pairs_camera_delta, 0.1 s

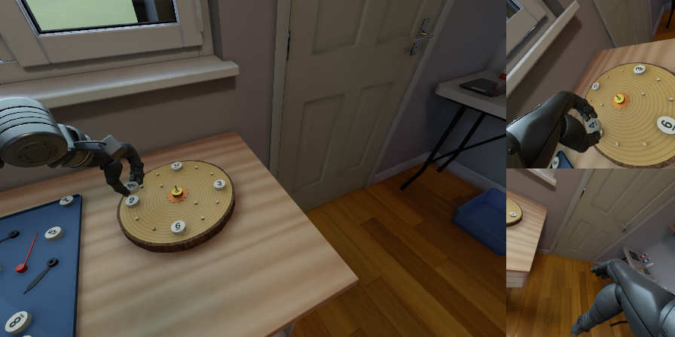R 389 13 137, 1 75 66, 5 -66 75, 96, tips 15 -12 123, 21 106 124, 4 106 125, -13 107 122, -28 104 102. L -272 35 511, 0 76 65, -14 64 -75, 24, tips 15 -26 124, 24 -63 126, 6 -66 125, -10 -42 56, -22 -42 51. Base. Head 3 29. Camera 465, -1 -76 -65

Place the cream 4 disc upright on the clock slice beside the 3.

R: position x=+0 y=+0 z=+0 | L: position x=+56 y=-1 z=+4 rotation rx=+0.2 ry=+16.2 rz=+13.3 grip=-15 thumb thumb_x=+2 thumb_y=-14 thumb_z=-4 index index_x=-1 index_y=+8 index_z=-2 middle middle_x=+0 middle_y=+5 middle_z=-2 ring ring_x=+0 ring_y=+0 ring_z=+0 little little_x=+0 little_y=+0 little_z=+0 | base forward=+0 left=+0 turn_left=+0.0 | head pan=+0.1 tilt=-0.1
